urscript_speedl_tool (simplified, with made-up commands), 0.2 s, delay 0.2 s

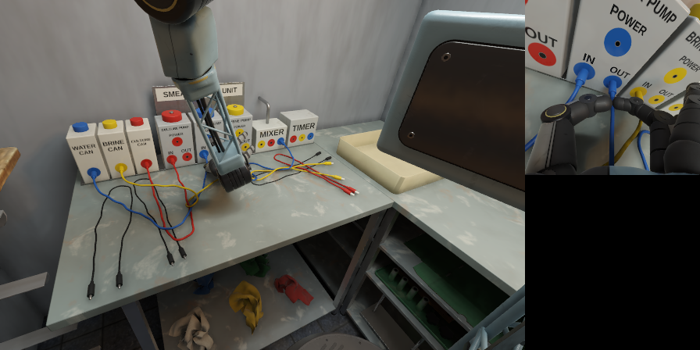R -127 488 822, -26 33 90, 82 -42 39, 0, tips 0 -13 158, 30 121 160, 0 10 160, -30 121 160. Camera 1332, 4 56 83, 100 -7 0

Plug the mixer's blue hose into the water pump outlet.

speedl(in_tool([0.017, 0.006, 0.030, 0.00, 0.00, 0.00]), a=5)
rq_move(255)
set_thumb([0.000, 0.006, -0.001])
set_index([0.000, -0.022, 0.017])
set_middle([0.000, 0.000, 0.000])
set_ring([0.000, -0.023, 0.016])
